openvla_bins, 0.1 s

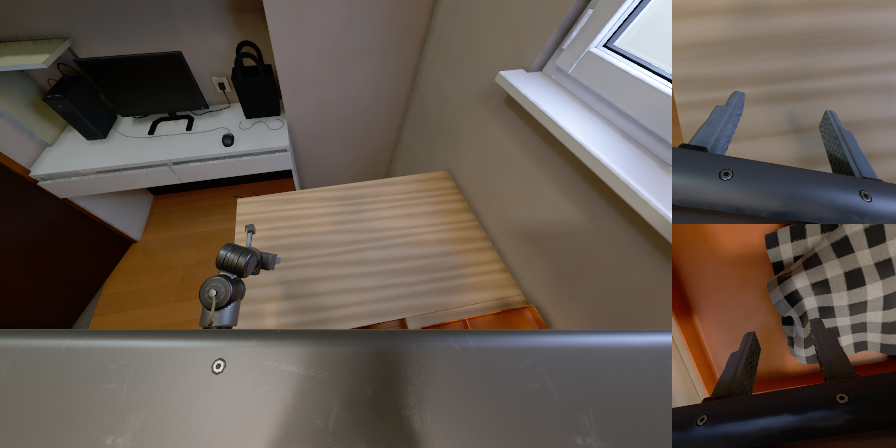R 548 380 656, 18 49 85, 19 83 -52, 47. L -234 114 752, 3 13 99, 98 17 -5, 70. Base. Head 0 58. Camera 844, 0 -53 -85

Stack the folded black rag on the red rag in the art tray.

128 122 126 128 135 124 116 128 128 128 128 128 128 162 128 128 128 128 128
